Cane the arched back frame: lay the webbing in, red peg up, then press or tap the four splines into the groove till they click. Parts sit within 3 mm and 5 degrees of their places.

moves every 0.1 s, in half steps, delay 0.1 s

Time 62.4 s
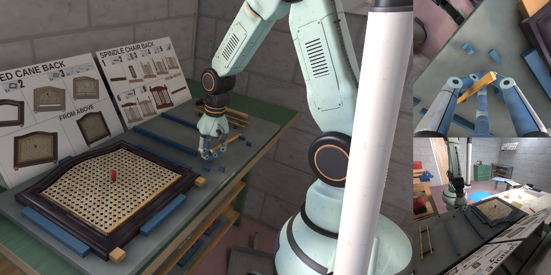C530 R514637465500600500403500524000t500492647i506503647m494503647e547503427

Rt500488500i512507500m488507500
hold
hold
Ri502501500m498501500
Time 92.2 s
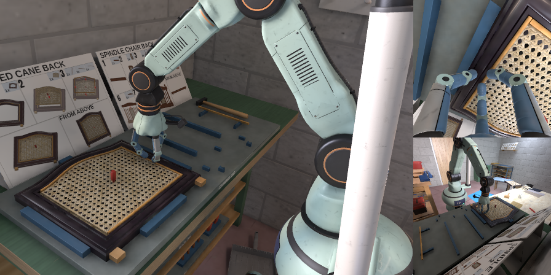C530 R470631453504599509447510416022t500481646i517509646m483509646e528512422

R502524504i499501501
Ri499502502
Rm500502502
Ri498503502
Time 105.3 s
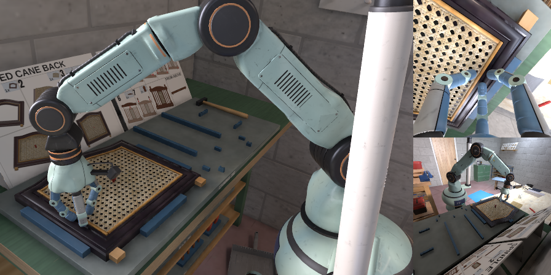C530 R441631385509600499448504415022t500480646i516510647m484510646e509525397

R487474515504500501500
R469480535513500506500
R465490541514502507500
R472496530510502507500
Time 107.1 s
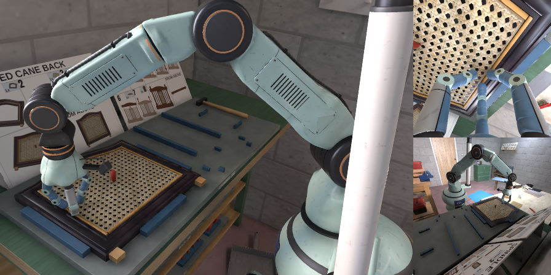C530 R433631394504600509447509416021t500481646i516509646m484509646e507528398

R502524504i501502502
Rm500501502
Ri501502503
R502524504m500502503
Ri501503503
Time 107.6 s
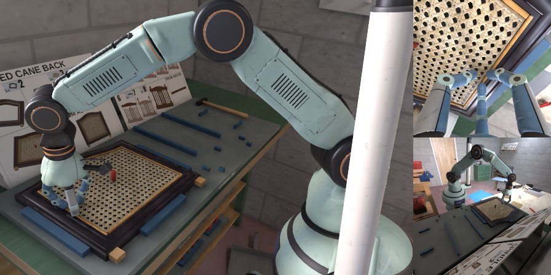C530 R433632394503600508447508416021t500481646i516508645m484508646e507528398

Ri501503503
hold
Ri501504503
R503524502t500493500i507507503m493506502
R503514502t500482500i520515503m480514502
R503496502t500482500i524517502m476516501
R500462500499500497500i527517502m474516501
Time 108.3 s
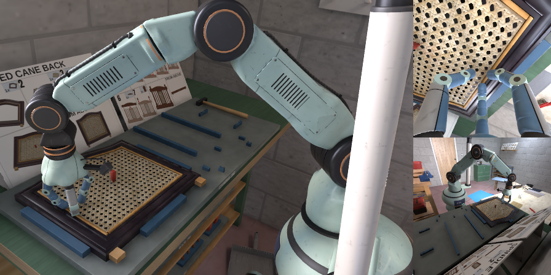C530 R434631394503600508447509416028t500474647i516510645m483511645e507528398

R503428499497500501500t500496500i520512500m485508500
R521412505496500502500i501499499m501498499
R542412507493500503500i493494499m507495500
R558420508493500503500m507495500
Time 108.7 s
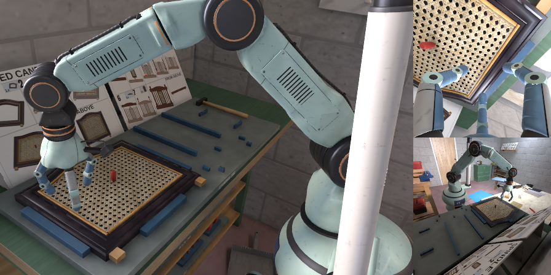C530 R436619394503600507447507416074t500462647i542526647m460524647e513521399

R568430510494500501500i494496500m504497500
R566442509494500501500i497498500
R555452508494500501500
R537468506
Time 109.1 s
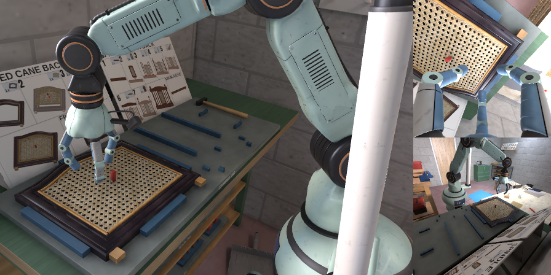C530 R449603396500600502447502415061t500462647i533520647m466520647e529508402

R522482503
R512492501
hold
hold
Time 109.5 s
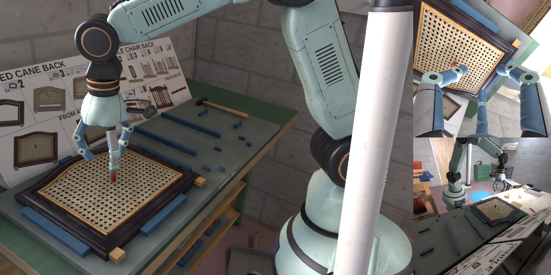C530 R455598397500600500447500415060t500462647i533519647m467519647e535504403

hold
hold
hold
hold
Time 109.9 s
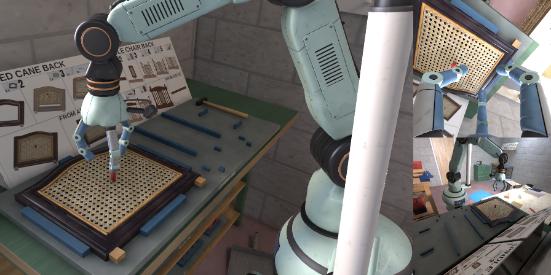C530 R455598397500600500447501415060t500462647i533519647m467519647e535504403

hold
hold
hold
hold
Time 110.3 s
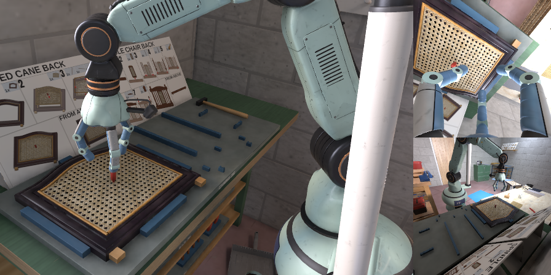C530 R455598397500600501447501415060t500462647i533519647m467519647e535504403

done
